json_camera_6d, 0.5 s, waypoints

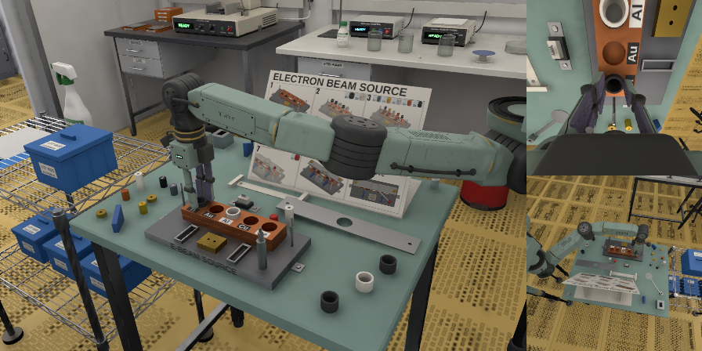R -147 47 1007, 5 87 49, -54 43 -72, 30. Base. Camera 595, -5 -87 -49
{"arm": {"position": [-0.147, 0.047, 1.007], "rotation": [0.840, 0.228, -0.492, -0.540, 0.435, -0.721], "gripper": 0.030}, "base": [0.000, 0.000, 0.000]}

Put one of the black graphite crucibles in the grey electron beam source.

{"arm": {"position": [-0.147, 0.048, 1.007], "rotation": [0.840, 0.229, -0.492, -0.540, 0.434, -0.721], "gripper": 0.041}, "base": [0.000, 0.000, 0.000]}
